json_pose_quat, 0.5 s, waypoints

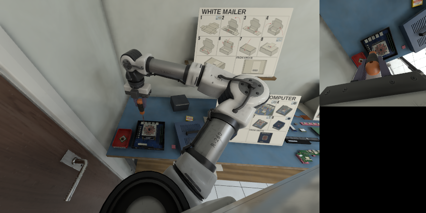R 654 -42 240, 0 -1 -100, -53 -85 1, 31. Base. Head -16 45. Camera 247 -23 620, 68 -20 -71, -28 -96 0
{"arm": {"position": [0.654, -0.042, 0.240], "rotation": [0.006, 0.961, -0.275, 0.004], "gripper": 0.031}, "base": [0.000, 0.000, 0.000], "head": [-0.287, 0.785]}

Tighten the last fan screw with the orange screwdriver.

{"arm": {"position": [0.651, -0.042, 0.238], "rotation": [0.002, 0.655, -0.755, 0.004], "gripper": 0.021}, "head": [-0.285, 0.785]}
